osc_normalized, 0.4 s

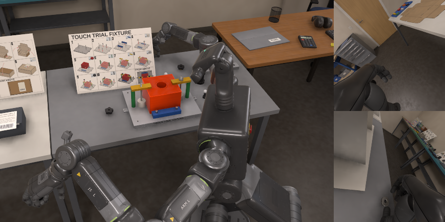R 514 -698 16, 0 0 -100, 100 1 0, 22, tips 17 21 107, 17 73 108, 6 43 74, -10 40 66, -22 39 60. L 523 449 213, 0 0 -100, -89 -45 0, 61, tips 15 -9 125, 24 -85 125, 6 -84 126, -10 -41 66, -22 -40 59. Base. Camera 74 919 1084, 15 -73 -67, -97 -23 4

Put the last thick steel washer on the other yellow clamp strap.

[0.001, 0.003, -0.102, 0.002, 0.004, 0.000, 0.54, 0.000, 0.000, 0.000, 0.000, 0.000, 0.000, 0.000, 0.000, 0.000, 0.000, 0.000, 0.000, 0.000, 0.000, 0.000, 0.000, 0.000, 0.000, 0.000, 0.000, 0.000, -0.26, 0.000, 0.000, 0.000, 0.000, 0.000, 0.000, 0.000, 0.000, 0.000, 0.000, 0.000, 0.000, 0.000, 0.000, 0.000, 0.000, 0.000, 0.000]
